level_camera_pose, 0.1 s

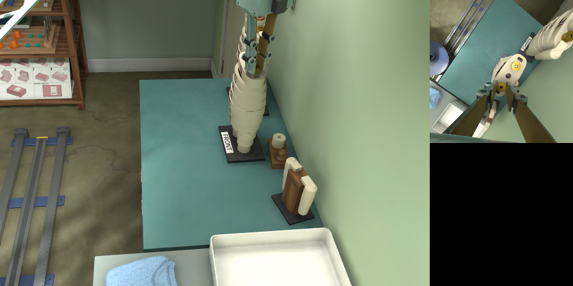R 156 679 1101, 0 100 0, 80 0 60, 25. Base. Camera 1010, 4 66 75, 100 -7 0
R539670525500600500580500560025 B500500500

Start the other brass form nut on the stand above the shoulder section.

R539670525500600500596500527011
